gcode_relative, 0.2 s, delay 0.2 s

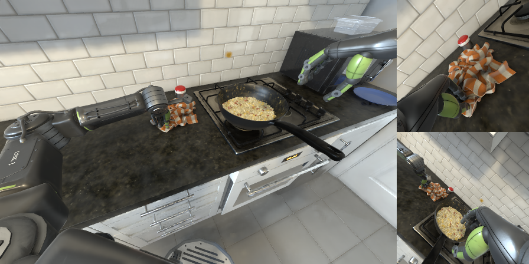R 492 -178 1186, 13 13 -98, 68 71 18, 55, tips 15 12 124, 21 81 125, 4 82 125, -12 82 121, -27 84 109. L 520 280 933, 1 1 -100, -86 -50 -2, 0, tips 15 -36 125, 21 -51 126, 2 -51 126, -12 -48 122, -28 -50 110. Base. Head 15 45. Camera 101 21 1355, 68 18 -71, 26 -97 0

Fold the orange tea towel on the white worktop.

T1 G91 G1 X0.0 Y0.0 Z0.0 A0.0 B0.0 C0.0 S54.6
T2 G91 G1 X-3.8 Y-0.4 Z10.3 A0.1 B-0.4 C-1.5 S0.0
